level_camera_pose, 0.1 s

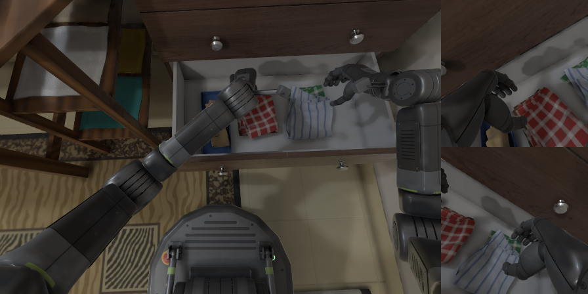R 328 536 310, -17 99 -1, -7 0 100, 51, tips 15 14 124, 21 80 125, 4 80 125, -13 80 122, -28 83 110. L 94 574 335, 23 97 8, -2 8 -100, 54, tips 15 -12 124, 21 -82 125, 4 -82 125, -13 -82 122, -27 -84 109. Base. Head 0 49. Camera 1034, -1 97 26, 100 2 0
R582634328483599499493500600051t500500500i500500500m500500500r500500500l500500500 L523644334523597508498508400054t500500500i500500500m500500500r500500500l500500500 B500500500 E500500

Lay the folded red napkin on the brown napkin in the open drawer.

R578629328482598504493495600082t500482500i500518500m500518500r500518500l501513497 L519638331522597511498512401084t500518500i500486500m500482500r500484500l500484495
